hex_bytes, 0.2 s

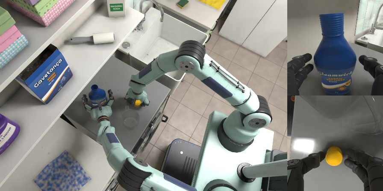R 19 1239 495, 0 100 0, -93 0 35, 50, tips 0 -37 177, 15 36 178, -15 36 178. L -212 1139 490, -28 34 90, 95 0 30, 122, tips 0 74 177, 15 -70 178, -15 -70 178. Camera 1269, 5 91 40, 100 -5 0

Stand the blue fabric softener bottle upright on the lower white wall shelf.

800800800800800800BB88008328008007DC8008007DC8008008008008008008003D78007E880180081D7FF80081D7FF
